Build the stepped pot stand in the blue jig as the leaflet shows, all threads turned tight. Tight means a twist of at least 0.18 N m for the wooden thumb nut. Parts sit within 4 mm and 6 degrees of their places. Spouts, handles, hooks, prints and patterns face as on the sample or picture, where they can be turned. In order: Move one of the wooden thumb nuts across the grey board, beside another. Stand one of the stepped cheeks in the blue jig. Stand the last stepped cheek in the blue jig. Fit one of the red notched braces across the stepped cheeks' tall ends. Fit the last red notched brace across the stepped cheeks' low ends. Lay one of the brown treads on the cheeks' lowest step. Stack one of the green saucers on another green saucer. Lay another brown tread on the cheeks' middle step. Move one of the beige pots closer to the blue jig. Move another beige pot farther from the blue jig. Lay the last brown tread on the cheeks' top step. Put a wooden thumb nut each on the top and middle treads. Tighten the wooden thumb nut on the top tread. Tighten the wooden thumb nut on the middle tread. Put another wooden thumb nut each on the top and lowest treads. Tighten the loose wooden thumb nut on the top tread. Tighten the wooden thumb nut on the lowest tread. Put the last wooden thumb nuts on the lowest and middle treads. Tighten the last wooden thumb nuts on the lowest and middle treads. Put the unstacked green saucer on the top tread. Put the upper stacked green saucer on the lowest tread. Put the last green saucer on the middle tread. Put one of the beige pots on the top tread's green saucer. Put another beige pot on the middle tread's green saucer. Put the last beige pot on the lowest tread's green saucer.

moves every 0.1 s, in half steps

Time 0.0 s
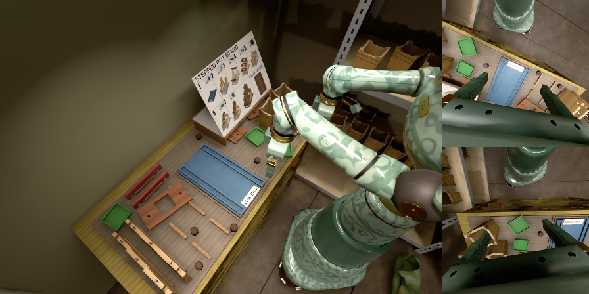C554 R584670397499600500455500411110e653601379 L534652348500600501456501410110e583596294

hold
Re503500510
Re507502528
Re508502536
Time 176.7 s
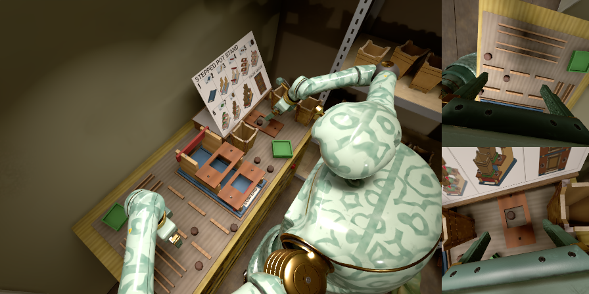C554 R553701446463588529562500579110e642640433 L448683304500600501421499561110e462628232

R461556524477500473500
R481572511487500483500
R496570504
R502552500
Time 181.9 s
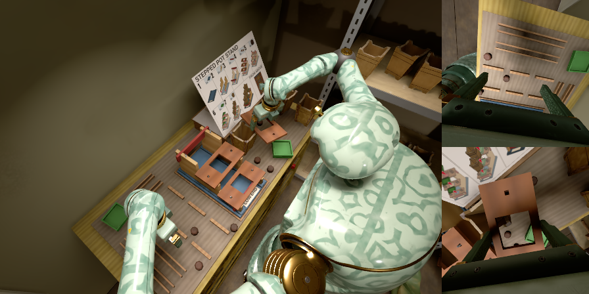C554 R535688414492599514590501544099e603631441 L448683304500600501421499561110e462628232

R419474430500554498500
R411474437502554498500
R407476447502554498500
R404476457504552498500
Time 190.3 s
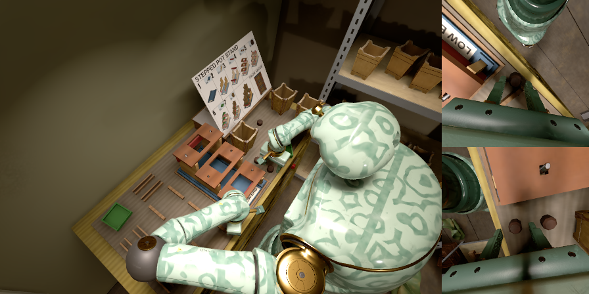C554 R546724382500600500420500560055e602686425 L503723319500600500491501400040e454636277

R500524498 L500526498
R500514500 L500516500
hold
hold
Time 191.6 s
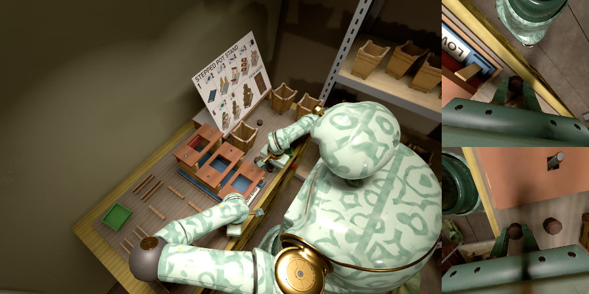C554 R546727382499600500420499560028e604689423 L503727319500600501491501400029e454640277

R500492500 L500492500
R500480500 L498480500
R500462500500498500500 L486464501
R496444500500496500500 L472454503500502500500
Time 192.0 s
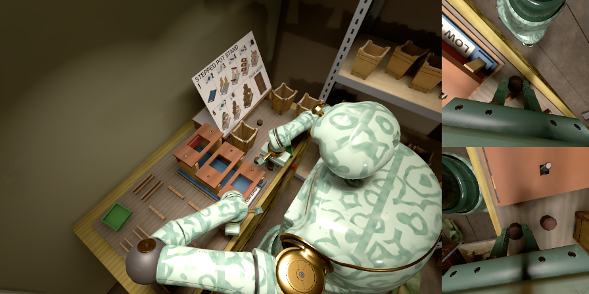C554 R546723382499600500420499560028e602686425 L502723319500600501491501400029e453636276

R486426501500490498500 L448450507500504500500
R476412503500484498500e440434533 L423450508500504500500
R462410506500482500500 L411454510500504500500
R446414507500482500500 L407456511500504502500
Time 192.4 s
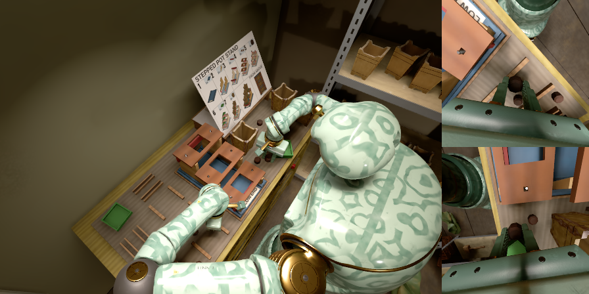C554 R540704383499600501414499550028e590673432 L485712321501600501487501401029e454627264

R431430511500482498500 L407458511500504502500
R419440514500480500500e432444499 L407456513500506500500
R411452514500480500500e434458491 L411454520500506500500
R407462513500482502500e435474481 L416450530500506502500
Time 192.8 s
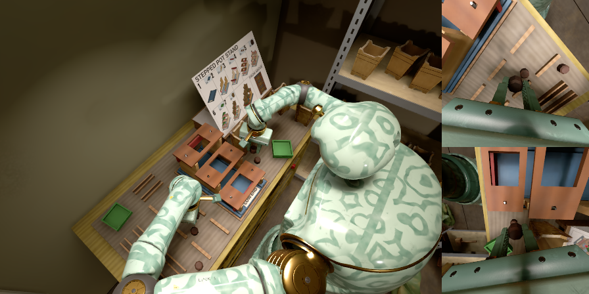C554 R522692386501600501407500538028e576660432 L466702325501600502484502401029e455623257

R405468515500482502500 L428446544
R409474515500484502500 L441444559500504502500
R427494512500488502500 L460446574500506500500
R447512509500492502500 L478448583500506500500
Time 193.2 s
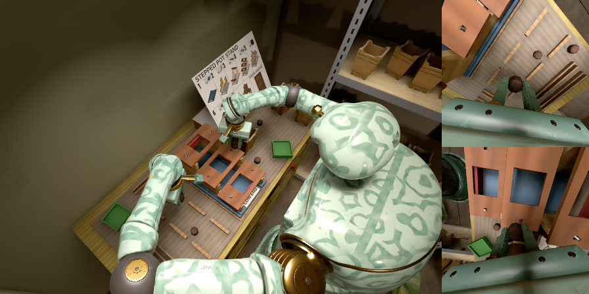C554 R505688388501600500404501528028e563658426 L455691338501600501480501402029e455619265

R474518507 L495450590500506502500
R492514502 L507452592
R500508500 L513456593500504500500
L513458591500506500500
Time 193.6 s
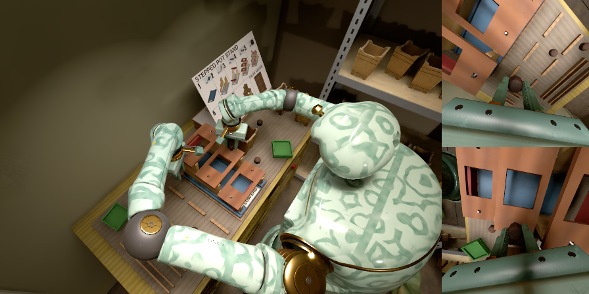C554 R502691389500600500404500527028e561661424 L456681357501600500477500403029e458614284

L513460591
L514464589502504502500
L512486573
L509504553
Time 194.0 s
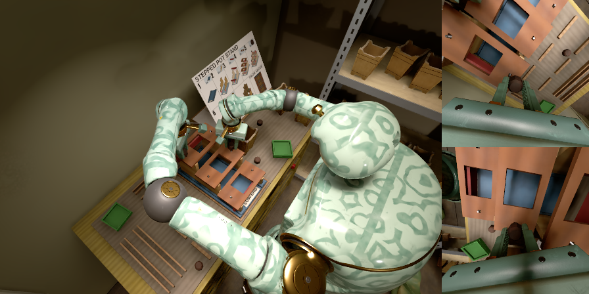C554 R503691389500600500404500527028e561661424 L458676375500600501474501403029e465613301

L503512526
L500512508
hold
hold
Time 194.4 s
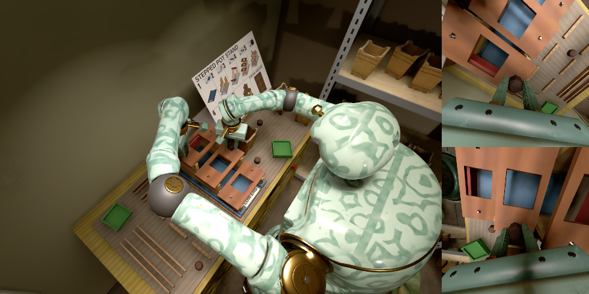C554 R502691389500600500404500527028e561661424 L458678377500600501474501403029e466615305

hold
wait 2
R502504498 L500504500
R502508498500500502500 L500508500
R502514500 L502514500
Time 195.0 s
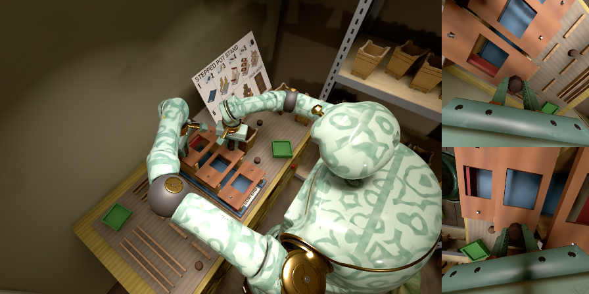C554 R503692389499600500404499527028e562662423 L458679377500600501474501403029e466616305

R502518500 L502516498
R502518500 L500518498500500498500
R500514500 L500516498
R500512498 L500510500
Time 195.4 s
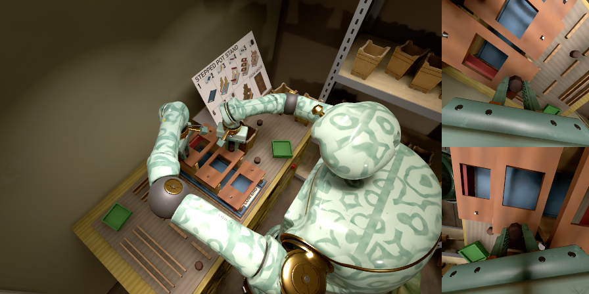C554 R503695389499600500404499527028e563665423 L458682377501600501474501403029e465618305

R500514500 L500506500
hold
R502514500
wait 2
R502508500 L500502500500530500500
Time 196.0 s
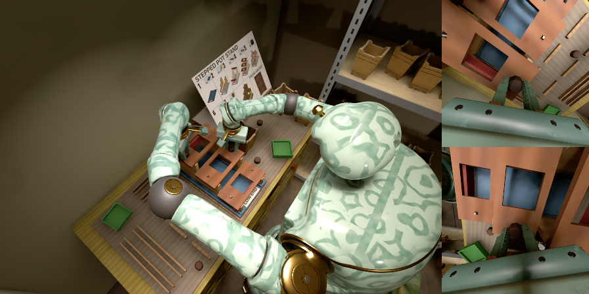C554 R503695389498600500404498527028e563665423 L458683377501600501474501403029e465619305

R502504500 L500502500500562500500
R502502502 L500502500500588500500
L500502500500604500500
R502502502 L500502500500612500500
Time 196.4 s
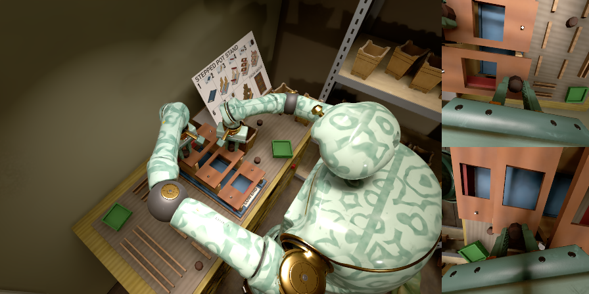C554 R503695389499600500404499527028e563665423 L458683377501600501432501426029e464623305

R500502502 L500502502500614500500
R498502502 L500502502500614500500
R496502500 L500502500500614500500
R496502498 L500502500502614500500
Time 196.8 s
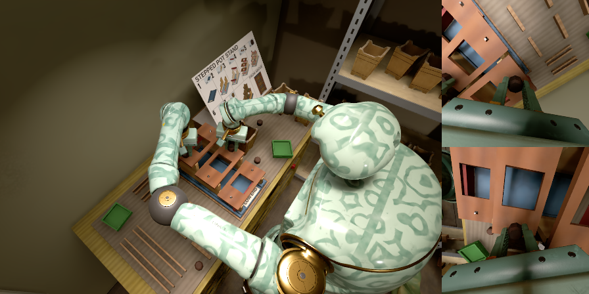C554 R503695389499600500404499527028e562665423 L458683377500600500400500510029e463630304

R498502496 L500502500500612500500e498524498
R500502496 L500502500500612500500
R504500496 L500502500500612500500
R504500498 L500502500500612500500
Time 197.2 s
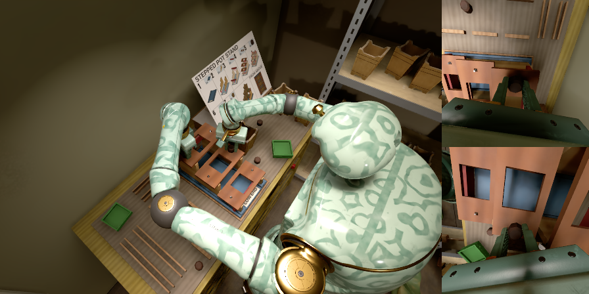C554 R503695389499600500404499527028e562665422 L458683377500600501439499579029e462635304

R506498498 L500500500500612500500
R506498500 L500500500500612500500
R506498500 L502500500500612500500
R502498500 L502500498500614500500
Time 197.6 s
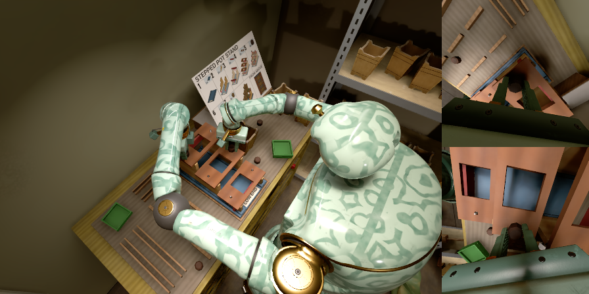C554 R503695389498600500404498527028e563665423 L458683377500600501516499599029e463641305

R500500500 L502500498500614500500
R500502500 L502500498500612500500
R500504498 L502500500500612500500
R500506498 L502500500500612500500
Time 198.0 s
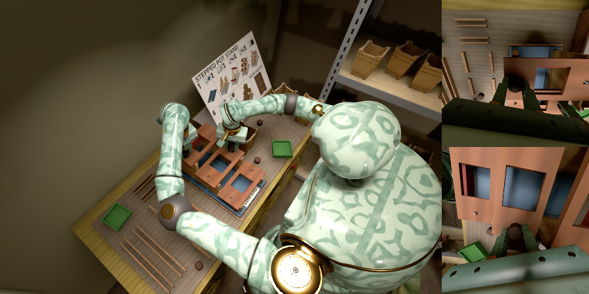C554 R503696389499600500404499527028e563666423 L458683377500600501583499555029e464647306

R500506500 L502500498500612500500
L502500498500612500500
L502500498500612500500e506518506
L500500500500612500500
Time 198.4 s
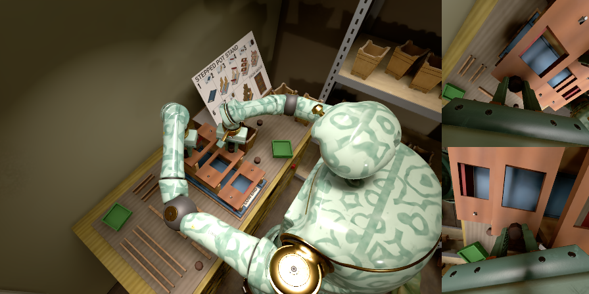C554 R503696389499600500404499527028e563666422 L458683376501600501597500478029e466652308

L500500500500610500500
L500500500500592500500
L500500500500568500515
L500500500500538500500
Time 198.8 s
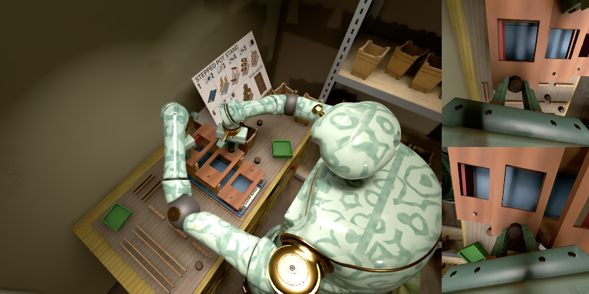C554 R503696389499600500404499527028e563666422 L458684376501600501562500422040e467656309

hold
hold
hold
hold
R502502500500530500500e502502500 L502500500500470500500
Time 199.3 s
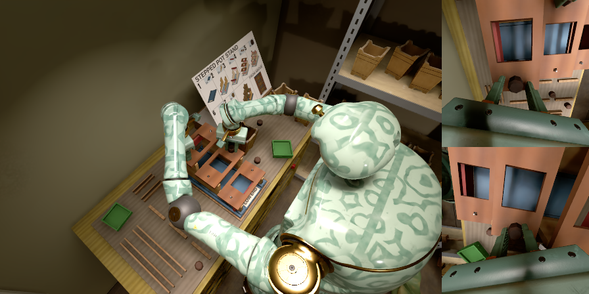C554 R503696389499600500404499527028e563666422 L458684377501600501557500418044e468656310

R502502500500564500500 L502500500500438500500
R500502498500592500500 L500498498500412500500e490484492
R500502500500606502500 L500498498500398500500
R502502500500616502500 L500498500500390500500
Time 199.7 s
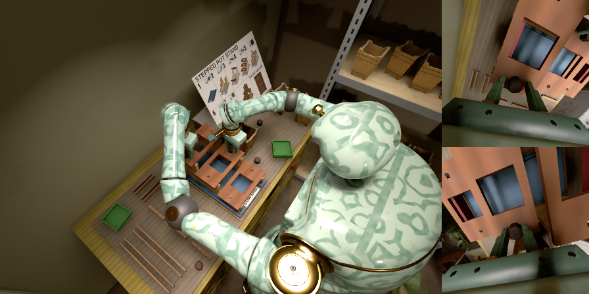C554 R503696389499600500428499570028e563662425 L458684376501600501589500454044e466653308

R502502500500616502500 L500500500500388500500
R502502500500616500500e501470512 L502500500500388500500
R502502500500616500500 L500498498500388500500
R502502500500616500500 L500498500500390500500
